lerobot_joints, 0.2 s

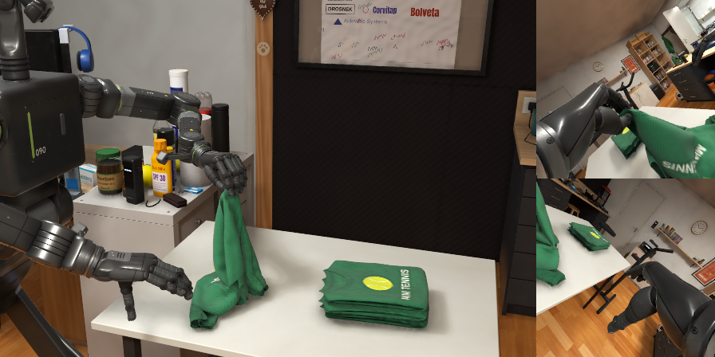R joints 114 67 -145 109 -28 -14 123, 512 -293 953, 39 18 -91, 82 38 43, 96, tips 15 -12 123, 21 106 124, 4 106 125, -13 107 122, -28 104 102. L joints 64 59 -83 122 -14 -28 88, 498 100 1032, 58 -40 -71, -58 41 -70, 0, tips 16 -45 122, 21 -59 126, 4 -57 125, -12 -52 122, -27 -54 109. Torso joints 337. Base. Camera 1019 -1165 1531, -30 90 -32, 95 32 0
{"right_j1.pos": 114.1, "right_j2.pos": 66.6, "right_j3.pos": -145.1, "right_j4.pos": 109.0, "right_j5.pos": -27.6, "right_j6.pos": -13.7, "right_j7.pos": 122.6, "right_grip.pos": 100, "right_thumb_x.pos": 15.0, "right_thumb_y.pos": -12.1, "right_thumb_z.pos": 123.1, "right_index_x.pos": 21.1, "right_index_y.pos": 105.7, "right_index_z.pos": 124.2, "right_middle_x.pos": 4.0, "right_middle_y.pos": 106.4, "right_middle_z.pos": 125.3, "right_ring_x.pos": -12.5, "right_ring_y.pos": 106.7, "right_ring_z.pos": 121.6, "right_little_x.pos": -28.1, "right_little_y.pos": 104.4, "right_little_z.pos": 102.2, "left_j1.pos": 64.0, "left_j2.pos": 59.0, "left_j3.pos": -82.8, "left_j4.pos": 122.2, "left_j5.pos": -14.1, "left_j6.pos": -28.2, "left_j7.pos": 87.6, "left_grip.pos": 0, "left_thumb_x.pos": 16.0, "left_thumb_y.pos": -45.1, "left_thumb_z.pos": 121.7, "left_index_x.pos": 21.1, "left_index_y.pos": -59.5, "left_index_z.pos": 125.6, "left_middle_x.pos": 4.3, "left_middle_y.pos": -56.9, "left_middle_z.pos": 124.7, "left_ring_x.pos": -12.2, "left_ring_y.pos": -52.3, "left_ring_z.pos": 121.6, "left_little_x.pos": -27.2, "left_little_y.pos": -53.9, "left_little_z.pos": 109.1, "t1.pos": 336.5, "forward.pos": 0.0, "left.pos": 0.0, "turn_left.pos": 0.0}

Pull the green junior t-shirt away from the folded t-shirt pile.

{"right_j1.pos": 114.2, "right_j2.pos": 66.6, "right_j3.pos": -145.2, "right_j4.pos": 109.0, "right_j5.pos": -27.5, "right_j6.pos": -13.7, "right_j7.pos": 122.6, "right_grip.pos": 100, "right_thumb_x.pos": 14.9, "right_thumb_y.pos": -12.0, "right_thumb_z.pos": 123.1, "right_index_x.pos": 21.1, "right_index_y.pos": 105.6, "right_index_z.pos": 124.3, "right_middle_x.pos": 3.9, "right_middle_y.pos": 106.3, "right_middle_z.pos": 125.3, "right_ring_x.pos": -12.6, "right_ring_y.pos": 106.7, "right_ring_z.pos": 121.6, "right_little_x.pos": -28.2, "right_little_y.pos": 104.3, "right_little_z.pos": 102.2, "left_j1.pos": 58.9, "left_j2.pos": 59.3, "left_j3.pos": -77.0, "left_j4.pos": 122.2, "left_j5.pos": -11.1, "left_j6.pos": -26.6, "left_j7.pos": 82.7, "left_grip.pos": 0, "left_thumb_x.pos": 18.2, "left_thumb_y.pos": -66.9, "left_thumb_z.pos": 110.5, "left_index_x.pos": 20.0, "left_index_y.pos": -42.5, "left_index_z.pos": 119.1, "left_middle_x.pos": 4.6, "left_middle_y.pos": -49.9, "left_middle_z.pos": 121.6, "left_ring_x.pos": -12.2, "left_ring_y.pos": -52.2, "left_ring_z.pos": 121.7, "left_little_x.pos": -27.1, "left_little_y.pos": -53.8, "left_little_z.pos": 109.1, "t1.pos": 336.3, "forward.pos": 0.0, "left.pos": -0.1, "turn_left.pos": 0.0}
